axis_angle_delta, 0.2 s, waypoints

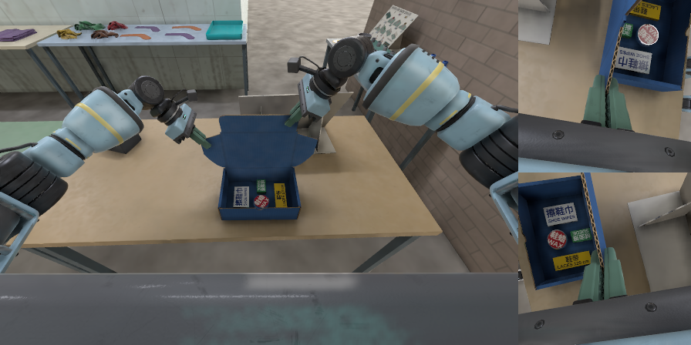R 575 -87 1111, 21 46 -86, 97 0 24, 2. L 585 167 1019, 3 -58 -81, -100 0 -3, 2. Base. Head 0 49. Camera 97 0 1434, 66 0 -75, 0 -100 0

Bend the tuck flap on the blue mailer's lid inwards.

right position: -2.8 0.0 -1.2; rotation: 0.00 -1.00 0.02 26.8; gripper: 0.0
left position: -0.8 0.0 -0.1; rotation: -0.13 -0.99 0.00 3.6; gripper: 0.0
base: 0.1 0.0 0.0
head: 0.0 -0.1
